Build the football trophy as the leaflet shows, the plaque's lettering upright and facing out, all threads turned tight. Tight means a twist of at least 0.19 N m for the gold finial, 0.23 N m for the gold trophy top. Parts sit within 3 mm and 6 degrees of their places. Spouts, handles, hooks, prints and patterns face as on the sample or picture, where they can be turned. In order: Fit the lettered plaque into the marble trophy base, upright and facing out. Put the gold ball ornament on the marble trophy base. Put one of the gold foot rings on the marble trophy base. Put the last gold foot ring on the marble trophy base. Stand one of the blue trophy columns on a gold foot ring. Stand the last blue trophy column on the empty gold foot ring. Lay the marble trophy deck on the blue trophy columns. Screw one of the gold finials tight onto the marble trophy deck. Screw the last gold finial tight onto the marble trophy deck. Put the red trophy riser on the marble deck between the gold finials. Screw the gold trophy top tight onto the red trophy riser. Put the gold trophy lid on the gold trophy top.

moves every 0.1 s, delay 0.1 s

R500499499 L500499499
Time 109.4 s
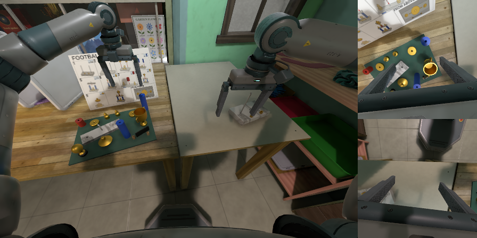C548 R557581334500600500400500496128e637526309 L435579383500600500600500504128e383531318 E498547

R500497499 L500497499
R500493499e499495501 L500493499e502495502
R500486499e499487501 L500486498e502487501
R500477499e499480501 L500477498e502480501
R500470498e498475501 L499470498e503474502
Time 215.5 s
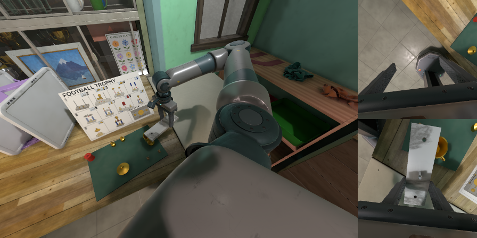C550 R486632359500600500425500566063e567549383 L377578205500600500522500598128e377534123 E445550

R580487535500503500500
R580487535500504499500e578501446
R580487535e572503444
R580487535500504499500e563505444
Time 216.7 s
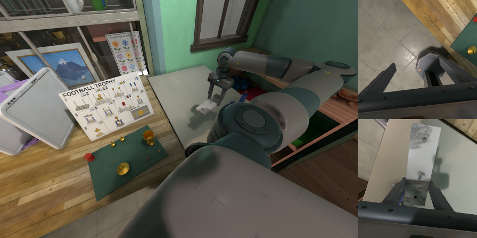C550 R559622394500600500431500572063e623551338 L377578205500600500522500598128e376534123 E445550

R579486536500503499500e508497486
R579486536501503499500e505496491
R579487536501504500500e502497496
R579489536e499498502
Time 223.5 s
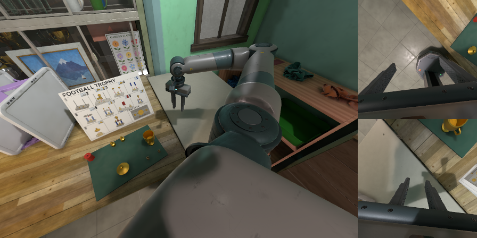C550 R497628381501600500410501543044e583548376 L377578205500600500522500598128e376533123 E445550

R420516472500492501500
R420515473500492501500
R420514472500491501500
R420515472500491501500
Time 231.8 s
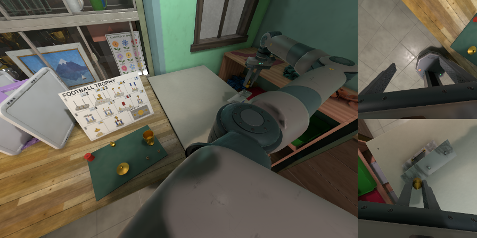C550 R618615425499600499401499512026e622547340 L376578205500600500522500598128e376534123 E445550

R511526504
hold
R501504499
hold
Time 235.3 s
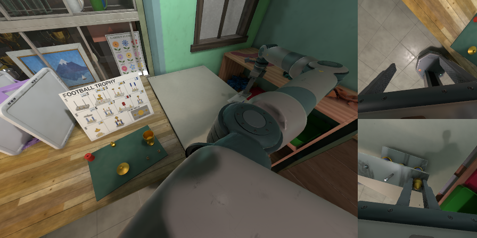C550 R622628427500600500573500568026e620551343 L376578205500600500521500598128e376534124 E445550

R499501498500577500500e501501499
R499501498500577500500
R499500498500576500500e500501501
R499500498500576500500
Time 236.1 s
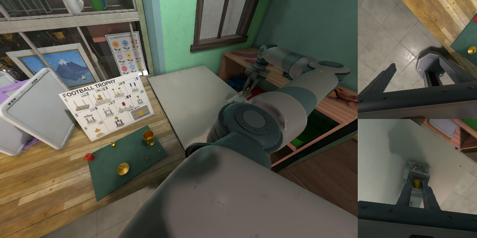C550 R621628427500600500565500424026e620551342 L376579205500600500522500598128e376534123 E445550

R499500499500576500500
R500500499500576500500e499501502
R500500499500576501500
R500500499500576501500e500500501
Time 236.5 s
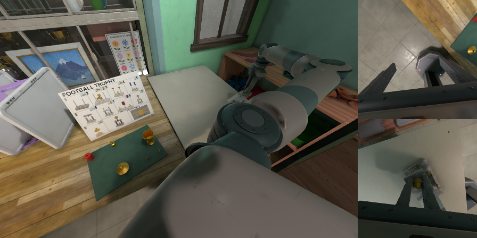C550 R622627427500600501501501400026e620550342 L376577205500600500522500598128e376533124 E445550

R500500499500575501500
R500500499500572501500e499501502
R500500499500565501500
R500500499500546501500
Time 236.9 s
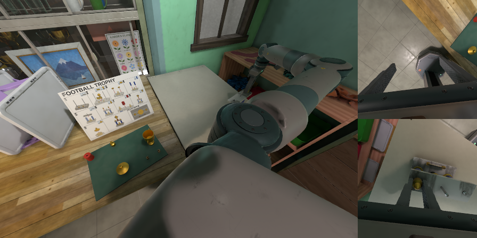C550 R622627427500600500423501437026e620549343 L376577205500600500522500598128e376533124 E445550

R500500499500527501500
hold
hold
hold
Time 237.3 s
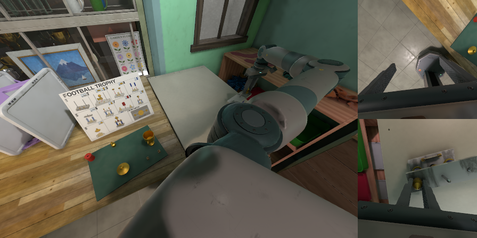C550 R622629427500600500404500472026e620550343 L376579205500600500522500598128e376534123 E445550

hold
R500500499500499500511
hold
hold
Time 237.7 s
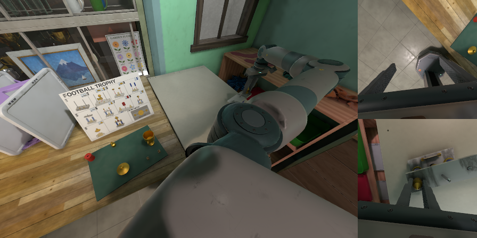C550 R622629427500600500404500473032e620550343 L376579205500600500522500598128e376534123 E445550

R500499498
R500498498500497501500
R500498498500481501500e500503500
R500498498500462500500
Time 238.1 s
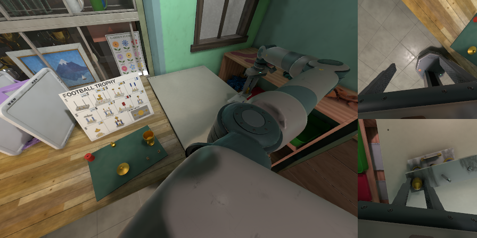C550 R622629427500600500404500472037e620550343 L376579205500600500522500598128e376534123 E445550

R500498499500445500500e500504499
R500498498500435500500
R501499498500430500500
R501499498500427500500e500503500
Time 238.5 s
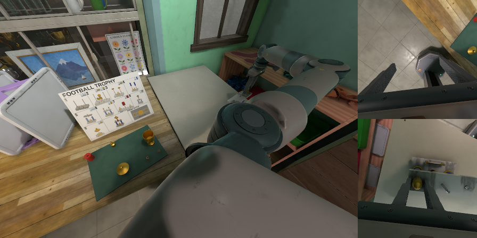C550 R621628427500600500427500432037e620550343 L376578205500600500522500598128e376533123 E445550

R501499498500426500500
R500498499500426500500
R500498499500426500500e500501499
R500498499500426501500
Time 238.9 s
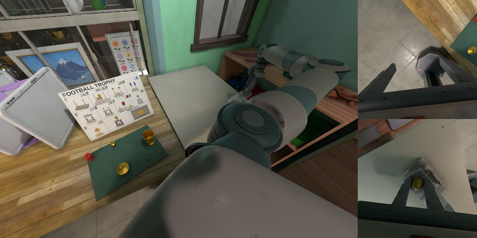C550 R622628427500600500496500400037e620550343 L376578205500600500522500598128e376533123 E445550

R500499498500426501500
R501498498500426501500e500502498
R500499499501426500500
R500498499501426500500
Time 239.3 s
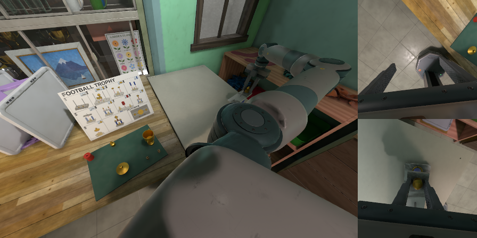C550 R622627427500600499568500426037e620549343 L376577205500600500522500598128e376533123 E445550

R500499499501426500500e500502501
R500498498500426500500
R500499498500426500500e500503501
R501499498500426500500
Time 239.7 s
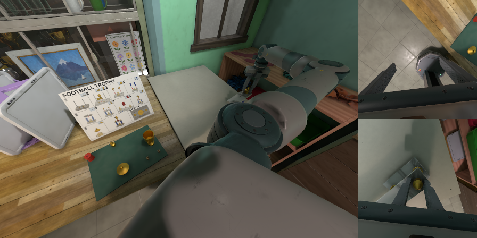C550 R621628427500600500600500496037e620551342 L376578205500600500521500598128e376534123 E445550

R501499499500426500500e500502499
R501498499500426500500
R500498498500426500500e500502501
R500498498500426500500
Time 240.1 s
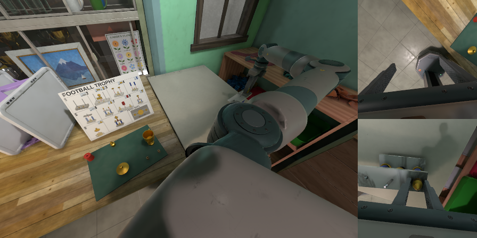C550 R622627427500600500574500568037e620550342 L376577205500600500522500598128e376533123 E445550

R500498498500426500500
R500499498500426500500e500501500
R500499499500426500500
R500499499500426500500e500503500
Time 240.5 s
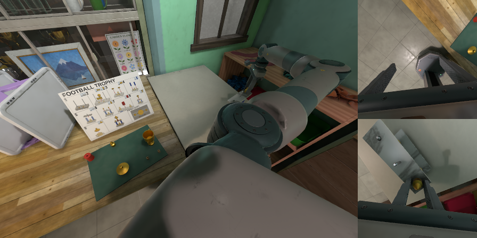C550 R622627427500600500514500599037e621550342 L376578205500600500522500598128e376533123 E445550

R501499499500426500500
R501498498500427500500e500502501
R501498498500431500500
R500498498500437500500
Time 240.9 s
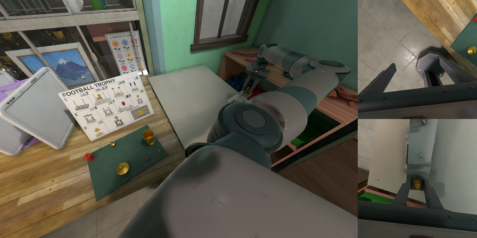C550 R622627427500600500432500574037e621551342 L376578205500600500522500598128e376533123 E445550

R500499498500455500500
hold
R500498499
hold
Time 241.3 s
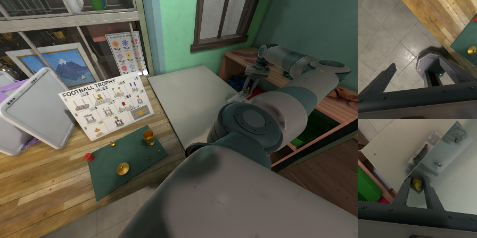C550 R622628427500600500405500530037e621551342 L376578205500600500522500598128e376534123 E445550

hold
hold
R500499499500500500463
hold
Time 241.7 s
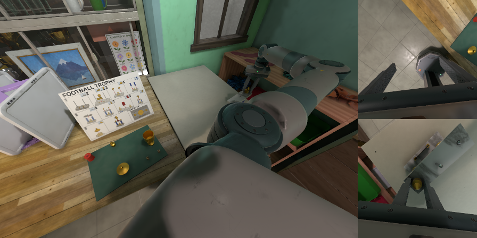C550 R622628427500600500403500525037e620551342 L376578205500600500522500598128e376534123 E445550

hold
hold
R500499498500503500500e500504501
R500499498500519500500e500504500
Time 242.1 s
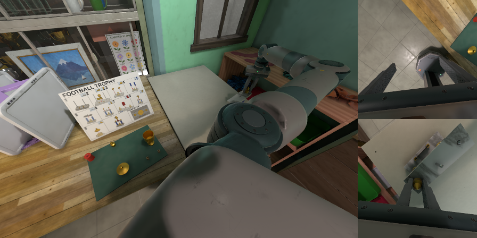C550 R622628427500600500403500525026e620551342 L376578205500600500521500598128e376534123 E445550

R500499498500538500500
R500499498500555500500
R500499498500566500500e500500500
R500499498500571500500
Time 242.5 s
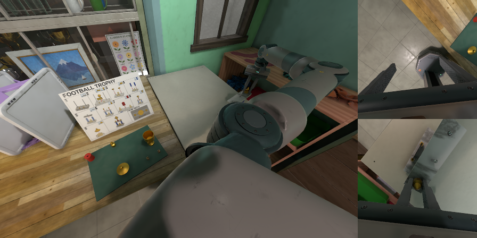C550 R622628427500600500411500545026e620551342 L376578205500600500522500598128e376534123 E445550

R500499498500573500500e500502500
R500499498500573500500
R500499498500573500500e500502500
R500499498500574500500
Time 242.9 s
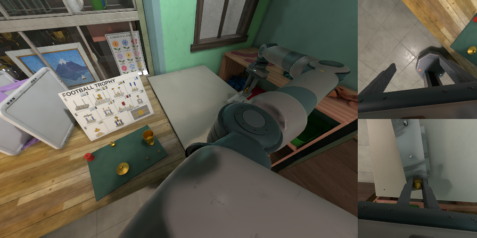C550 R622627427500600500465500594026e620551342 L376578205500600500522500598128e376533123 E445550

R500499498500574500500
R500499498500574500500e499500502
R500499498500574500500
R500499498500574500500e500501500
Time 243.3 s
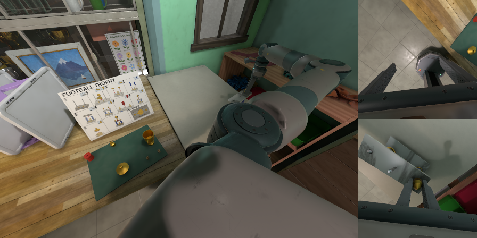C550 R622627427500600500549500587026e620550342 L376577205500600500522500598128e376533123 E445550

R500499498500574500500
R500499498500574500500e500502500
R500499498500574500500
R500499498500574500500e499501502
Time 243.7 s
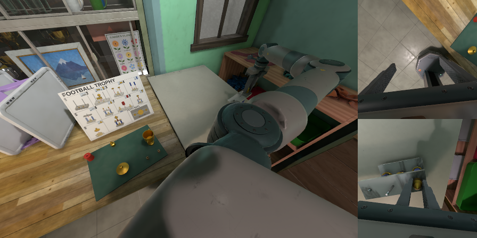C550 R622627427500600500596500527026e620550342 L376577205500600500522500598128e376533123 E445550

R500499498500574500500
R500499498500574500500
R500499498500574500500e500500500
R500499498500574500500
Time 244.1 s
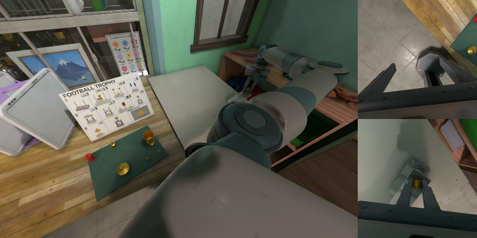C550 R622629427500600500587500451026e620552342 L376579205500600500522500598128e376534123 E445550

R500499498500574500500e500502500
R500499498500574500500
R500499498500574500500e500501499
R500499498500574500500
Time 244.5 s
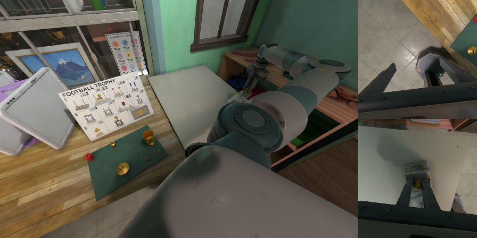C550 R622627427500600500527500404026e620550342 L376578205500600500522500598128e376533123 E445550

R500499498500574500500
R500499498500574500500e500500499
R500499498500573500500
R500499498500570500500
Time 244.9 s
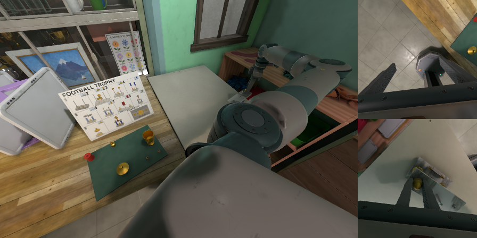C550 R622627427500600500460500408026e620550342 L376578205500600500521500598128e376533123 E445550

R500499498500563500500e500500499
R500499499500545500500
R500499499500526500500
hold
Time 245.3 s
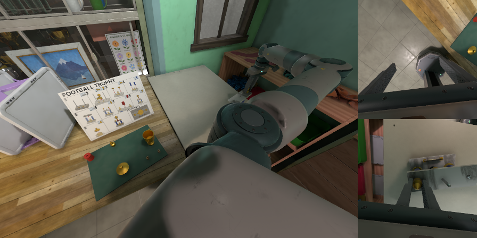C550 R622627427500600500407500463026e620549342 L376577205500600500522500598128e376533123 E445550

hold
hold
hold
R500499499500500500511
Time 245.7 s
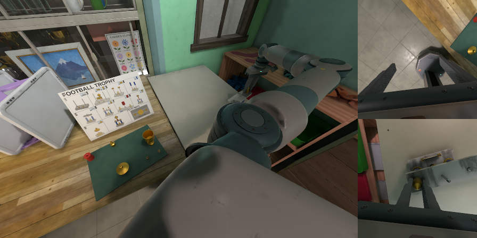C550 R622627427500600500404500472026e620549342 L376577205500600500522500598128e376533124 E445550

hold
hold
hold
R500498498500497500500
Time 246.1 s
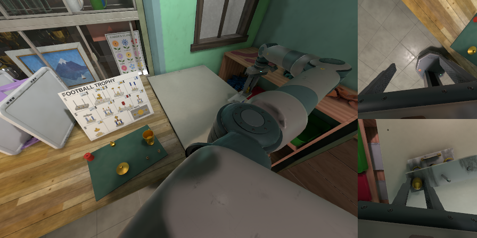C550 R622627427500600500404500472037e620549342 L376577205500600500522500598128e376533123 E445550

R500498498500481500500
R500498498500462500500
R500499498500445500500e500502499
R500499498500434500500
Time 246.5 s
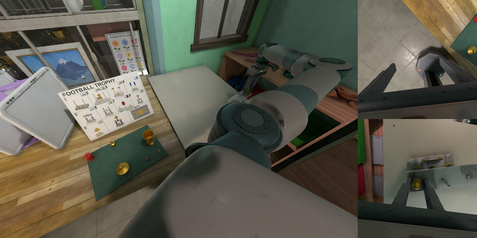C550 R622627427500600500412500452037e620549343 L376577205500600500522500598128e376533123 E445550

R500499498500429500500
R501499499500427500500e500502499 Le500499500
R501499499500427500500
R501499499500426500500e500504499
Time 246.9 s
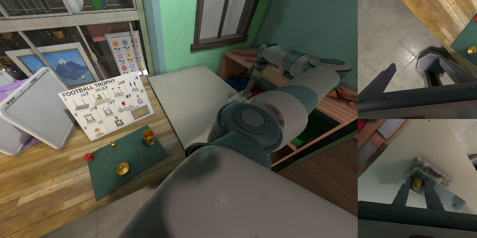C550 R622627427500600500467500405037e620549342 L376578205500600500521500598128e376533123 E445550

R500499499500426500500
R500498498500426501500
R500498498500426501500e500501498
R500498499500426501500
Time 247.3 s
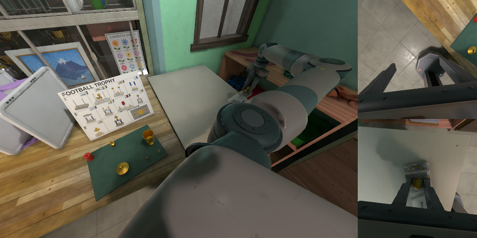C550 R622627427500600499544499410037e620549343 L376577205500600500522500598128e376533123 E445550

R501499499501426500500e501503498
R501499499501426500500
R500499498501426500500
R500498498500426500500e500501499
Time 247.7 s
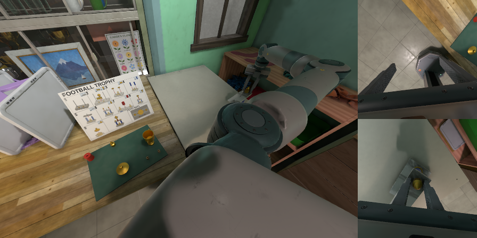C550 R622627427500600500591500458037e620550342 L376577205500600500521500598128e376533123 E445550

R500498498500426500500
R500499499500426500500e499503502
R500499499500426500500
R500499499500426500500e499502502
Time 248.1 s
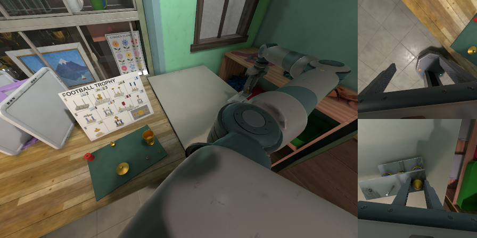C550 R622627427500600500594500535037e620550342 L376578205500600500522500598128e376533123 E445550

R501499498500426500500
R501499498500427500500e500502501
R501499498500427500500
R500498499500426500500e500502499
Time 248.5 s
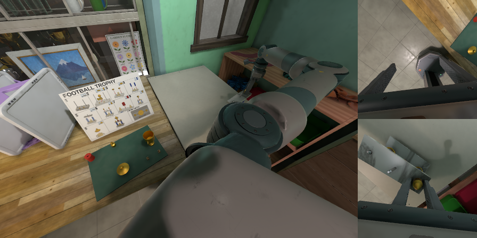C550 R622628427500600500533500594037e620551342 L376579205500600500522500598128e376533123 E445550

R500498499500426500500
R500499499500426500500e500501499
R501499498500426500500
R500499498500427500500e500502500
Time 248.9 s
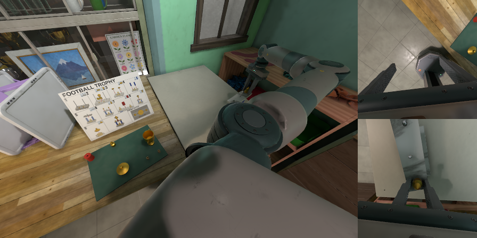C550 R622627427500600500457500590037e620551342 L376578205500600500522500598128e376533123 E445550

R500498498500430500500
R500498499500437500500
R501499499500455500500
R501499499500474500500
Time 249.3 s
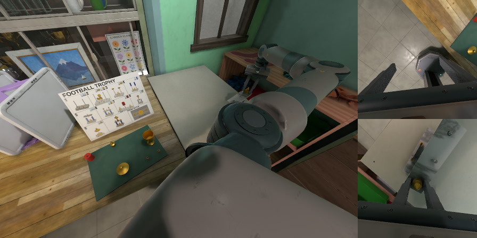C550 R622628427500600500408500539037e621551342 L376578205500600500522500598128e376533123 E445550

hold
hold
hold
hold
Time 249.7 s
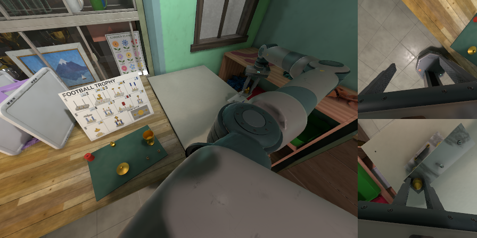C550 R622628427500600500403500524037e620551342 L376578205500600500522500598128e376533123 E445550

R500498498500500500463
hold
hold
hold
R500498498500503500500
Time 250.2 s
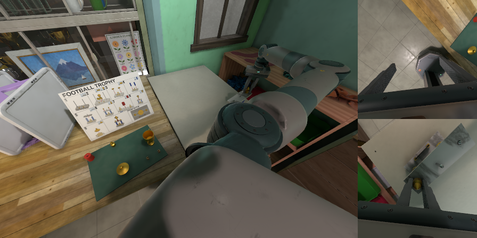C550 R622628427500600500403500524026e620551342 L376578205500600500522500598128e376533123 E445550

R500498498500520500500e500503499
R500499498500539500500
R500499498500557500500e500503500
R500499498500567500500
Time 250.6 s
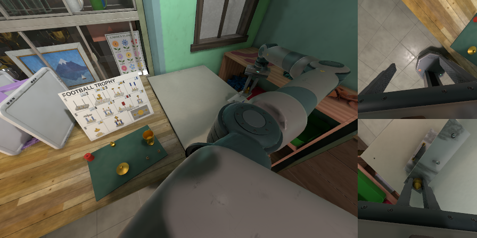C550 R622628427500600500411500545026e620551342 L376578205500600500521500598128e376533123 E445550

R500499498500572500500e499501502
R500499498500574500500
R500499498500574500500e499501502
R500499498500575500500
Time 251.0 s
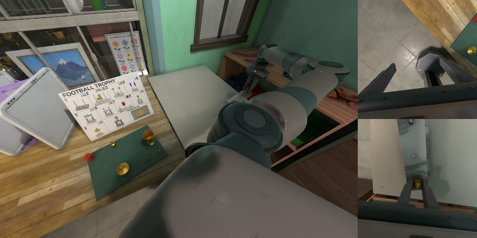C550 R622628427500600500457500590026e620551342 L376578205500600500521500598128e376533123 E445550

R500499498500575500500e500501500
R500500498500575500500
R500501498500575500500e500502500
R500503498500574500500
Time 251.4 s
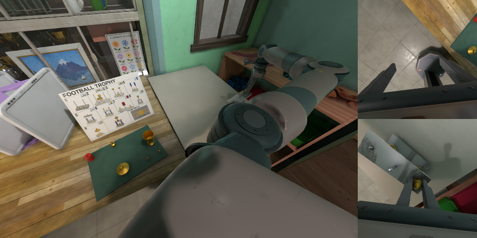C550 R622628427500600500543500590026e620551342 L376578205500600500521500598128e376533123 E445550

R500503498500571500500
R500503498500565500500e500502500
R500503498500546500500
R500503498500527500500
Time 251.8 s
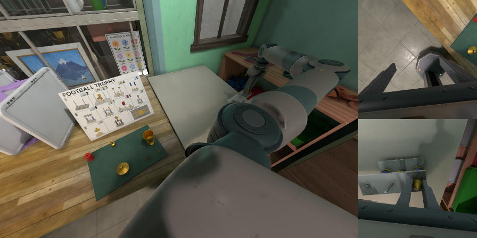C550 R622627427500600500593500538026e620550343 L376577205500600500522500598128e376533124 E445550

hold
hold
hold
hold
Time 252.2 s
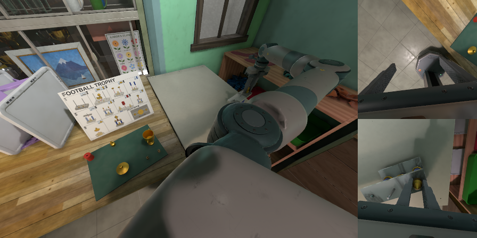C550 R622627427500600500597500522026e620550343 L376577205500600500522500598128e376533124 E445550

R500503498500521500500
R500503498500539500500
R500503498500539500500e500502500
R500503498500526500500
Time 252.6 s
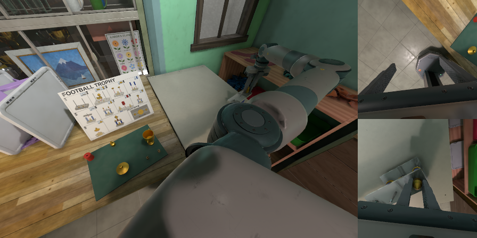C550 R622627427500600500600500500026e620550343 L376577205500600500522500598128e376533124 E445550

hold
hold
hold
hold
